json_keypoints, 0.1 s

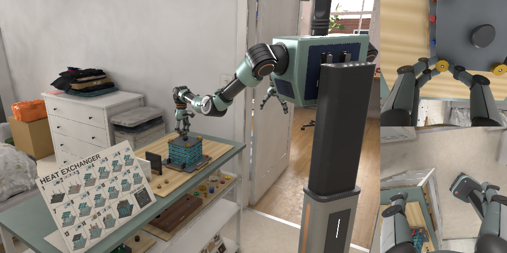R 583 -168 227, -1 -1 -100, -83 -56 1, 126, tips 0 -80 143, 12 78 144, -12 79 144. L 597 409 154, 1 0 -100, -61 79 0, 14, tips 0 16 144, 12 -18 147, -12 -13 145. Base. Camera -940 847 759, 90 -28 -33, -31 -95 -3
{"right": {"points": [584.2, -167.2, 346.5, 643.8, -127.0, 225.8, 522.7, -208.6, 227.2], "thumb": [0.0, -79.9, 142.7], "index": [11.5, 78.5, 143.9], "middle": [-11.5, 78.8, 143.9]}, "left": {"points": [596.3, 409.0, 274.0, 586.8, 422.5, 153.9, 607.5, 395.6, 154.0], "thumb": [0.0, 15.6, 143.9], "index": [11.5, -18.1, 146.7], "middle": [-11.5, -12.8, 145.4]}, "base": [0.0, 0.0, 0.000]}

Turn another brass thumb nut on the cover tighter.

{"right": {"points": [583.8, -167.7, 346.5, 643.5, -127.3, 225.9, 522.4, -209.0, 227.1], "thumb": [0.0, -79.0, 143.0], "index": [11.5, 78.8, 143.7], "middle": [-11.5, 79.1, 143.7]}, "left": {"points": [595.7, 408.2, 274.2, 586.4, 421.2, 154.2, 606.4, 395.1, 154.3], "thumb": [0.0, 16.7, 143.9], "index": [11.5, -19.2, 146.7], "middle": [-11.5, -13.9, 145.4]}, "base": [-0.1, 0.1, 0.000]}
